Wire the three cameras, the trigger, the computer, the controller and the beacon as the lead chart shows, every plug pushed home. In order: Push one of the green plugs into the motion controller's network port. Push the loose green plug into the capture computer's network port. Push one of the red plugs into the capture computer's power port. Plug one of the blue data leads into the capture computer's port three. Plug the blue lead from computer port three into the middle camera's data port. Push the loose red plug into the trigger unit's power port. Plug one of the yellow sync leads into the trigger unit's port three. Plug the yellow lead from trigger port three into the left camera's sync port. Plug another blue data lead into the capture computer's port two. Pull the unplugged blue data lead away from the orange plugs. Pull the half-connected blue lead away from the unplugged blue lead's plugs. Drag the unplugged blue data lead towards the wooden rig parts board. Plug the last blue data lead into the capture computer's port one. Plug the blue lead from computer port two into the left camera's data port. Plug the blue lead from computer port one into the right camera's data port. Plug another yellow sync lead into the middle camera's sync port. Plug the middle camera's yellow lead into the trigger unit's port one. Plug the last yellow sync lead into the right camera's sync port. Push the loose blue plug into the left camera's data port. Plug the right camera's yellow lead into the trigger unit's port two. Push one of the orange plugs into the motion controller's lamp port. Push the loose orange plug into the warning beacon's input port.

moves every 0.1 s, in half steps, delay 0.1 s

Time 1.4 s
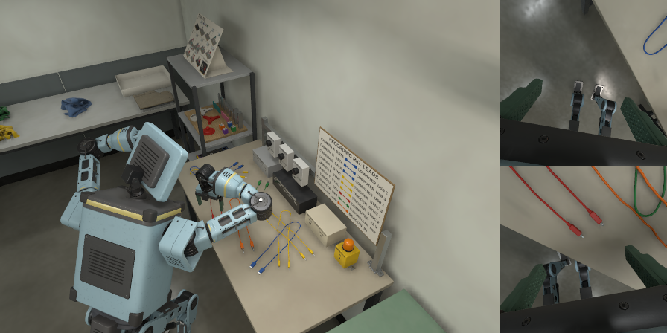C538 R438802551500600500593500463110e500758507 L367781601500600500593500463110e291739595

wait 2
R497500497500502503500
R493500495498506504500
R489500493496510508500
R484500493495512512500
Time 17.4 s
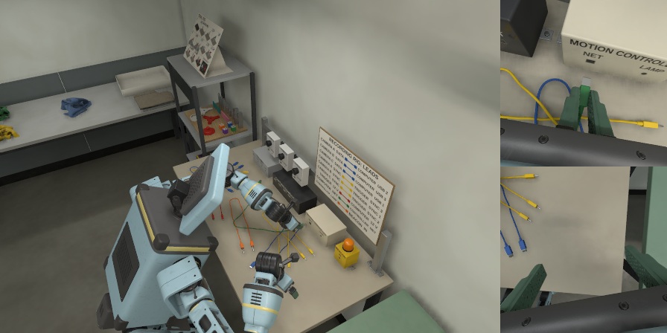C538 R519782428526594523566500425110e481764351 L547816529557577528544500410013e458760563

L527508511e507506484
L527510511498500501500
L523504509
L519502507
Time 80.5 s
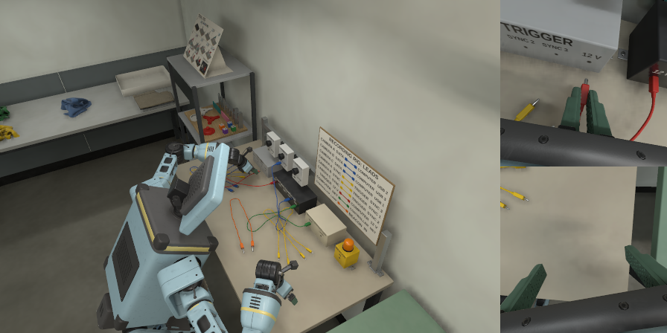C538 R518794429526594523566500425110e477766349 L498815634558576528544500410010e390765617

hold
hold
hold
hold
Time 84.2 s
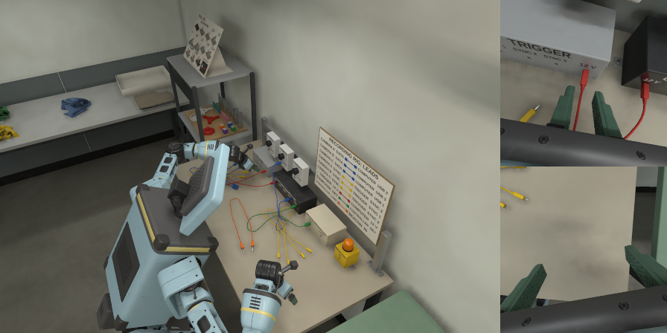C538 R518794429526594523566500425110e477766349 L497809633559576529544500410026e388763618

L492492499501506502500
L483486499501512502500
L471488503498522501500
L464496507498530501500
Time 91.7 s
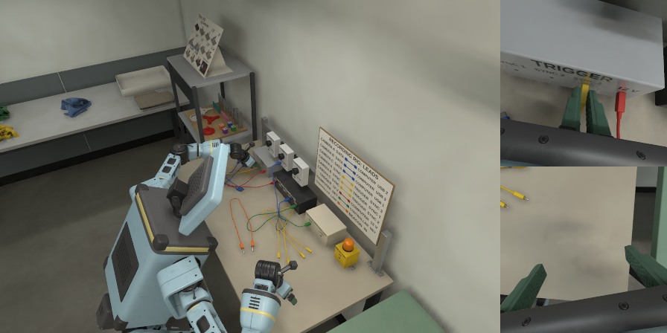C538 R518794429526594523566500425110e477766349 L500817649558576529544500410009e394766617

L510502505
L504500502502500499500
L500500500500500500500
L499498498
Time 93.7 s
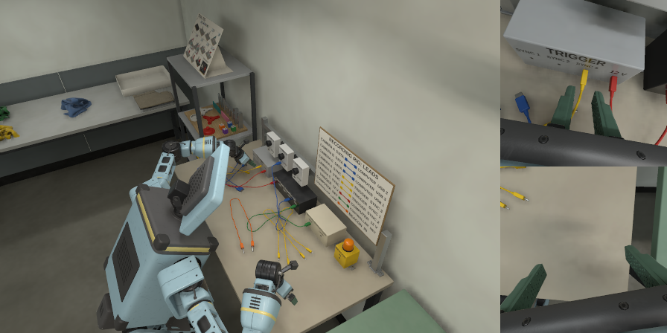C538 R518794429526594523566500425110e477766349 L492809645558577528544499410025e384763618

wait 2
L497492500500504500500
L492486499500512500500
L487488500500522500500
L487496503500532500500
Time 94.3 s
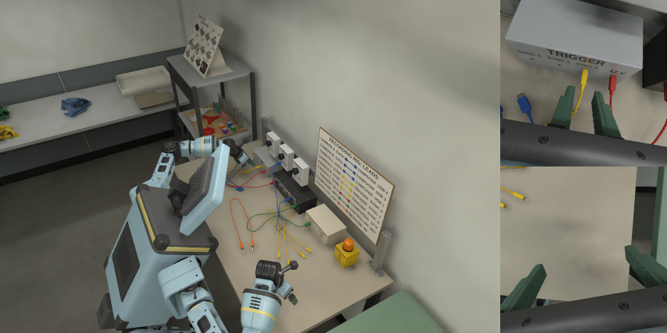C538 R518794429526594523566500425110e477766349 L490807645559577525539500408025e382763618

L488500505500536500500
L488500505500536500500
L487500503500536500500
L487500503500536500500
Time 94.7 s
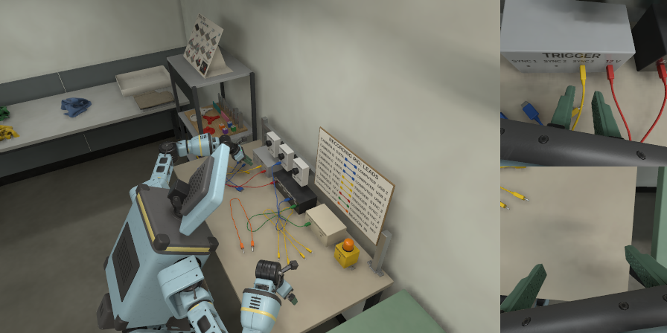C538 R518794429526594523566500425110e477766349 L488807646564577509514500401025e379765618

L485502504500536500500
L485502504500538500500
L485500504500538500500
L485500504500536500500e518500500
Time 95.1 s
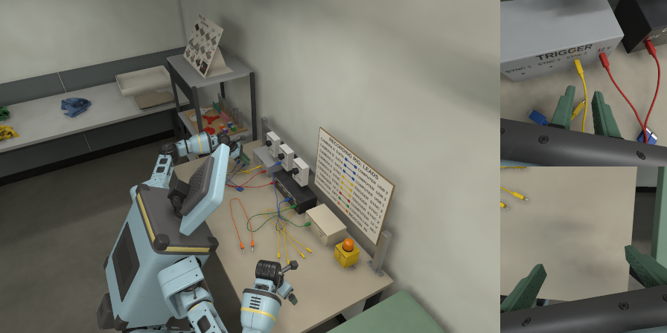C538 R518794429526594523566500425110e477766349 L485807647564577491487500401025e381767618

L484500503500536500500e520498499
L483504504500536500500
L478518505500532500500
L475530508500526500500
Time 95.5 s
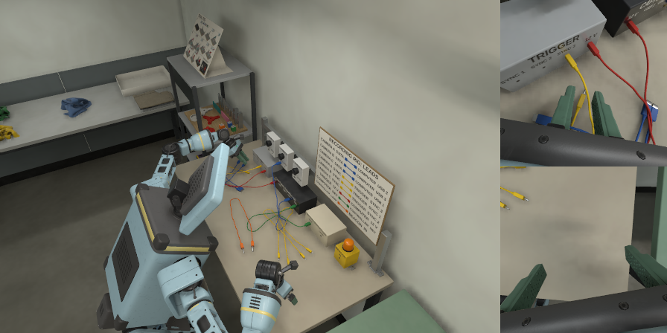C538 R518794429526594523566500425110e477766349 L481808648559576475461500408025e385767618

L480530507501516502500
L488520505501508502500
L494508502500504500500
hold
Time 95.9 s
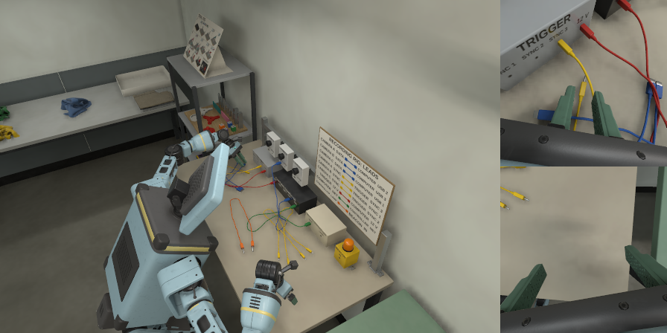C538 R518794429526594523566500425110e477766349 L478813649556577469451500413025e387769618

L500502500
hold
hold
hold
L507516496
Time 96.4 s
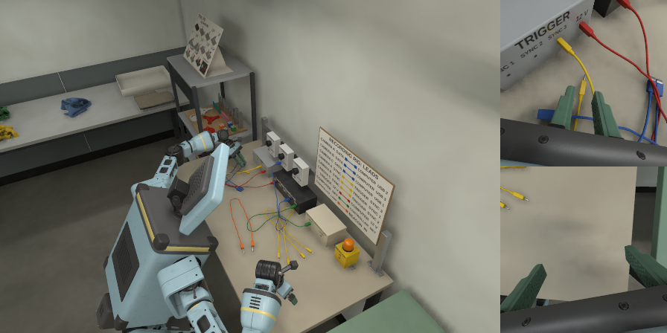C538 R518794429526594523566500425110e477766349 L477813649556577468451500413025e387769618

L515534490500502500500
L518542487
L517538489
L512530492
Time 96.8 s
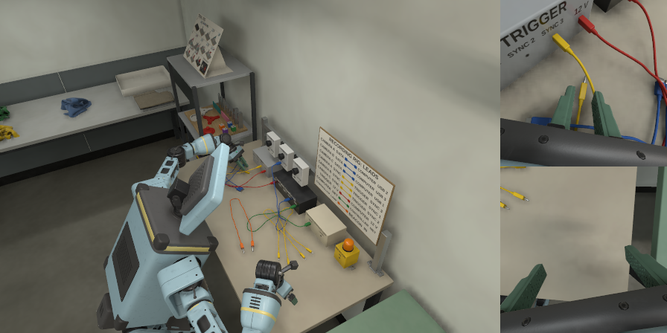C538 R518794429526594523566500425110e477766349 L481821647556577468450500413025e389772618

L508526494
L506522495
L506520495501502502500
L504512499
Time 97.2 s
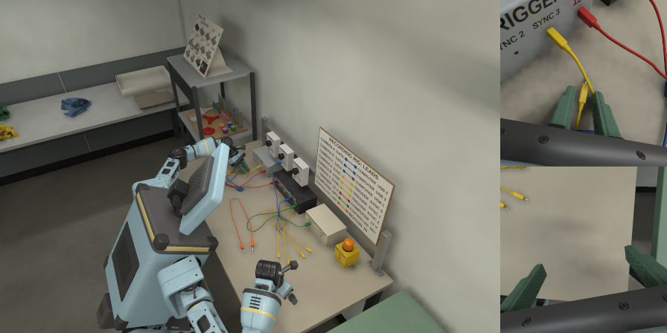C538 R518794429526594523566500425110e477766349 L482825646556576468450500413025e391774617

hold
L502510499500500500475
hold
hold
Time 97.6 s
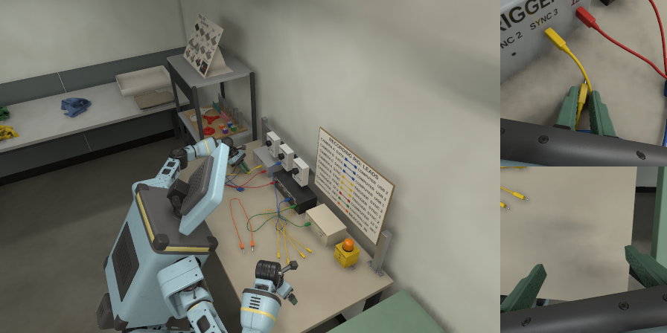C538 R518794429526594523566500425110e477766349 L482825645556576467450500414009e391775617

hold
hold
hold
L506492500501496502500e494486500
L510468497501490502500
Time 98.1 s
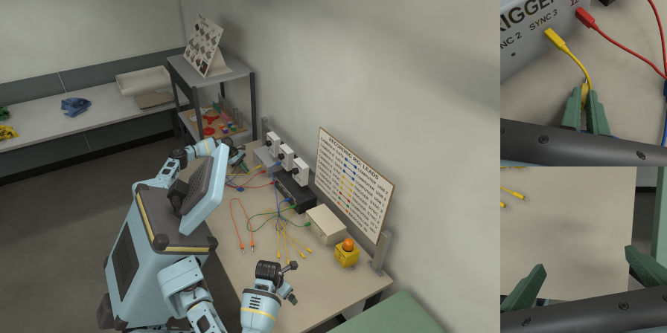C538 R518794429526594523566500425110e477766349 L482825645556576467450499414009e391774617

L517434489502486499500
L515410484500480500500
L520404483500472500500
L524416479500468500500
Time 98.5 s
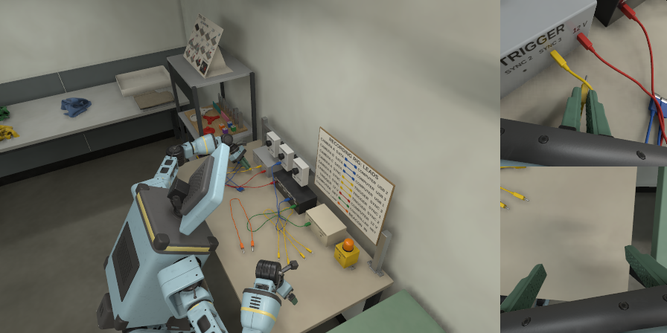C538 R518794429526594523566500425110e477766349 L485813643558577474459500409009e387769618

L524438479500466500500e482468500
L521456482499464498500e484474500
L520466483499462498500e490480498
L519470482500464500500e496482498
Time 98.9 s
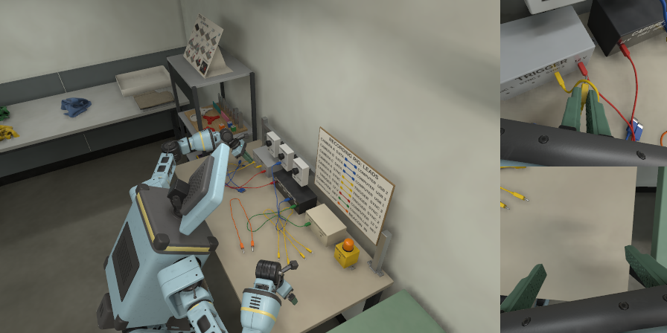C538 R518794429526594523566500425110e477766349 L490798639563577491487500401009e383761618

L519470482502464499500e502482499
L519472482502462499500e509478498
L519472482499462498500
L519470482499464498500
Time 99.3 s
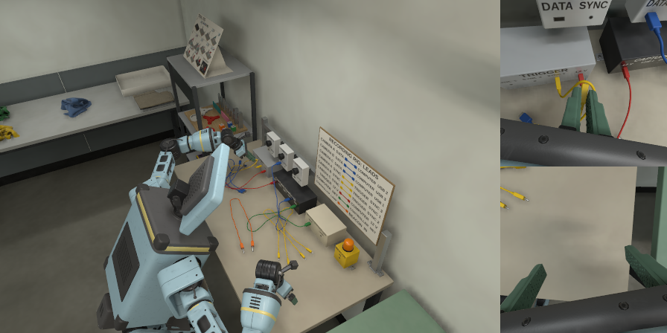C538 R518794429526594523566500425110e477766349 L494793635563577509514500401009e384757617

L519470482500464500500
L522472486500464500500
L544482502502472499500
L561494519502484499500
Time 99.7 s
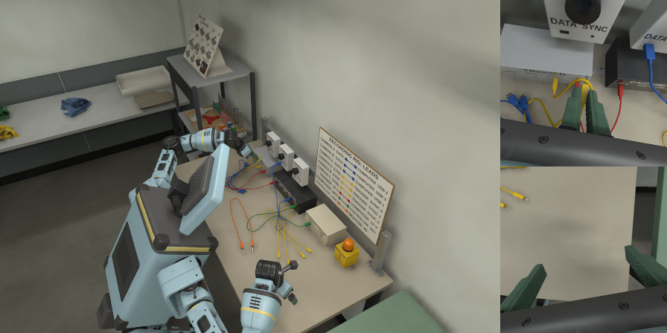C538 R518794429526594523566500425110e477766349 L499787632559577525539500408009e392753616

L552500521500492500500e555488487
L531502515
L514498507
hold
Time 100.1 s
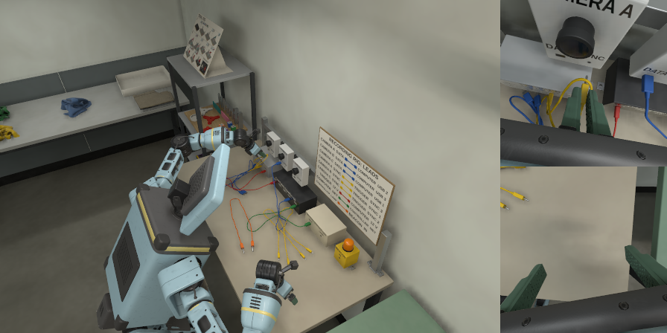C538 R518794429526594523566500425110e477766349 L508787635557577528544500410009e400751614

hold
hold
L501500502497500505500
L505500503493500511500
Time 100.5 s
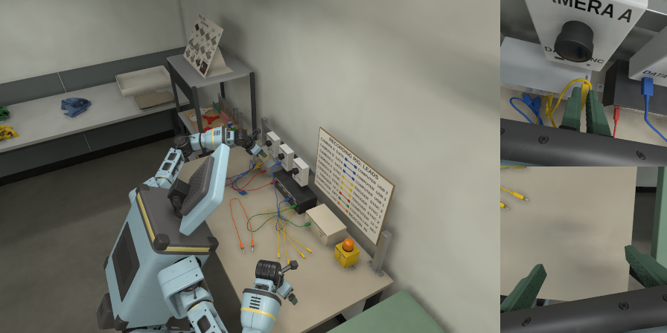C538 R518794429526594523566500425110e477766349 L508787635557577528544500410009e401751613

L510498505493500514500
L510498505493500514500
L511496504
L512498505
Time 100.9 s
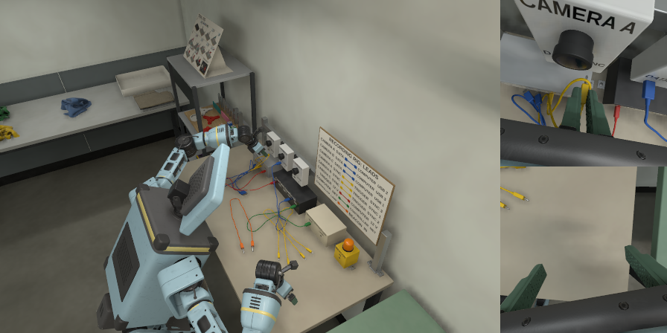C538 R518794429526594523566500425110e477766349 L510786637549584524544500410009e408750611

L512500505
L512500505500500500500
L508500504
hold
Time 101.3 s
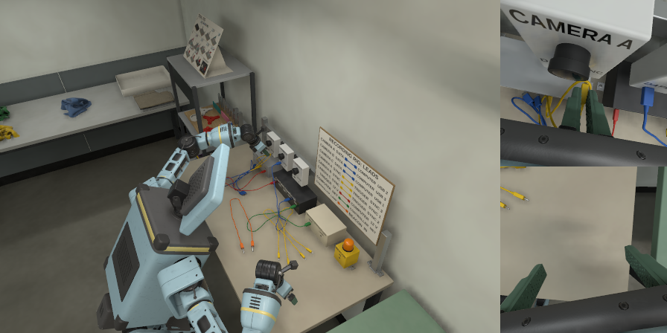C538 R518794429526594523566500425110e477766349 L512786637549584523544500410009e411750610

hold
L510502505502500496500
L518504509503500495500
L523506512503500495500
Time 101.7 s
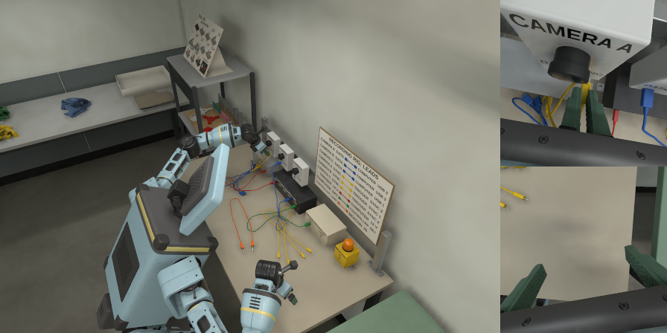C538 R518794429526594523566500425110e477766349 L513786638550584524544499410009e411751610

L523508512503500495500
L518506509
hold
hold
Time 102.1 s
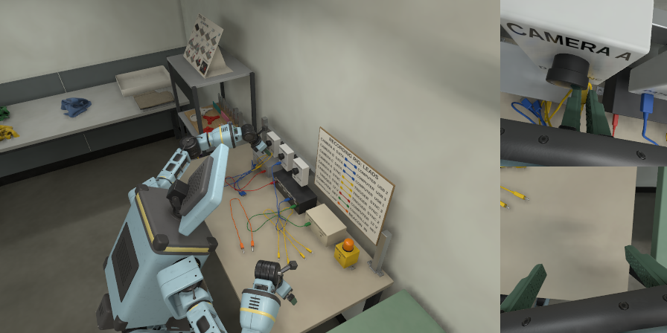C538 R518794429526594523566500425110e477766349 L514786638551583524544500410009e412751610

L510504505
L503502503500500497500
L500502500500500500500
L497500500
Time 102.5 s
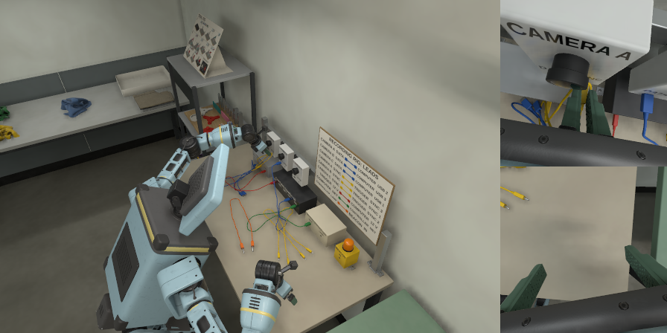C538 R518794429526594523566500425110e477766349 L514786638551582524544499410009e411751610

L499500498498500501500
hold
hold
L499500498500500503516
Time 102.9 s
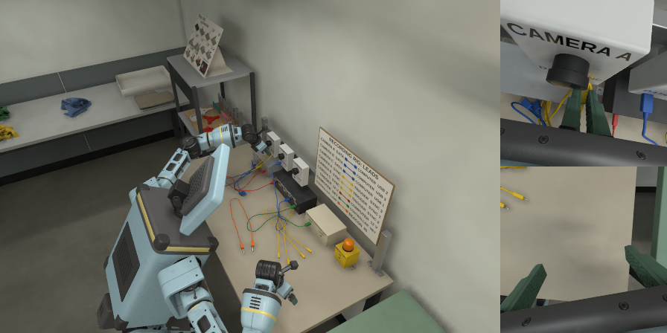C538 R518794429526594523566500425110e477766349 L514786638551583524544499410009e411751610

hold
hold
L497500500500500500500
L497498500
